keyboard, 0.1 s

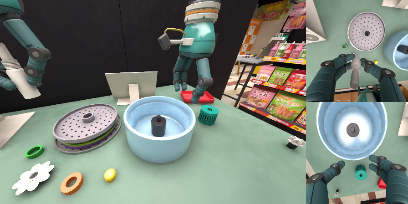R 94 114 256, 0 100 0, -22 0 98, 58, tips 0 -38 145, 12 37 146, -12 37 146. L -234 55 180, 0 100 0, 98 0 20, 11, tips 0 14 144, 12 -13 146, -12 -14 146. Base. Head -11 30. Camera 248, 0 50 87, 100 0 0

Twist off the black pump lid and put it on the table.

R> a15 s5 e11 L> x11
